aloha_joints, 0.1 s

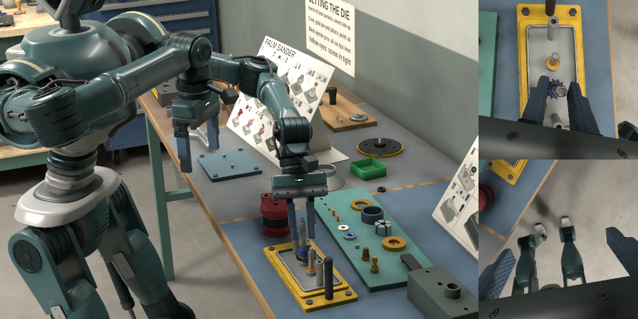R joints 106 41 -88 113 -74 97 -107, 392 -139 263, 0 0 -100, 0 -100 0, 110. L joints 77 9 -89 66 -97 55 -8, 575 -75 84, 22 -45 -87, -90 -44 0, 24. Torso joints 448. Base. Camera 1048 -1364 832, -39 83 -39, 91 40 -6
[1.352, 0.161, -1.545, 1.159, -1.700, 0.954, -0.136, 0.22, 1.842, 0.719, -1.529, 1.972, -1.294, 1.691, -1.866, 1.00, 0.448, 0.000, 0.000, 0.000]

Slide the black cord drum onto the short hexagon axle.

[1.427, 0.177, -1.511, 1.184, -1.657, 1.038, -0.118, 0.21, 1.842, 0.718, -1.529, 1.972, -1.294, 1.691, -1.866, 1.00, 0.448, 0.000, 0.000, 0.000]
